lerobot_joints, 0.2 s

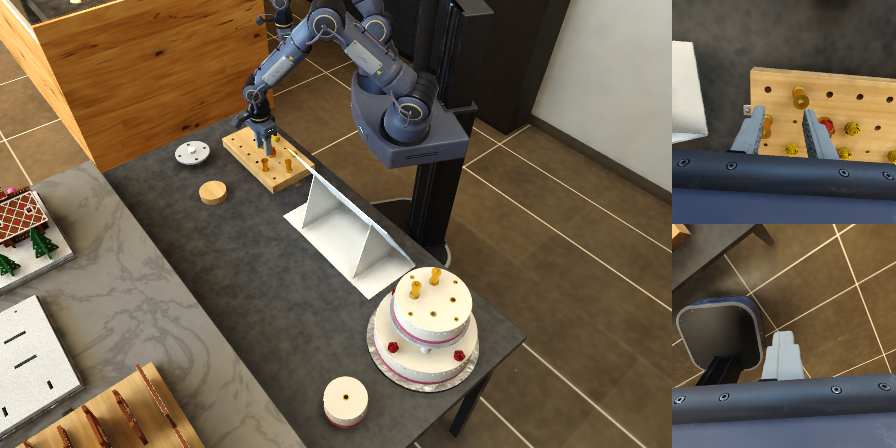R joints 23 20 -12 112 -20 39 -19, 353 -419 203, 0 0 -100, 0 -100 0, 0. L joints -32 57 -22 88 -1 43 45, 505 54 158, 0 0 -100, 44 -90 0, 39. Torso joints 588. Base. Camera 567 1359 1235, -15 -65 -75, -97 22 0
{"right_j1.pos": 23.4, "right_j2.pos": 20.1, "right_j3.pos": -11.6, "right_j4.pos": 111.9, "right_j5.pos": -20.4, "right_j6.pos": 38.7, "right_j7.pos": -18.9, "right_grip.pos": 0, "left_j1.pos": -31.5, "left_j2.pos": 57.4, "left_j3.pos": -21.9, "left_j4.pos": 88.2, "left_j5.pos": -1.2, "left_j6.pos": 43.0, "left_j7.pos": 45.4, "left_grip.pos": 36, "t1.pos": 588.0, "forward.pos": 0.0, "left.pos": 0.0, "turn_left.pos": 0.0}

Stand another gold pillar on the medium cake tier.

{"right_j1.pos": 23.4, "right_j2.pos": 20.1, "right_j3.pos": -11.6, "right_j4.pos": 111.9, "right_j5.pos": -20.4, "right_j6.pos": 38.7, "right_j7.pos": -18.9, "right_grip.pos": 0, "left_j1.pos": -31.6, "left_j2.pos": 64.6, "left_j3.pos": -20.7, "left_j4.pos": 85.0, "left_j5.pos": -0.1, "left_j6.pos": 39.3, "left_j7.pos": 47.4, "left_grip.pos": 36, "t1.pos": 588.0, "forward.pos": 0.0, "left.pos": 0.2, "turn_left.pos": 0.0}
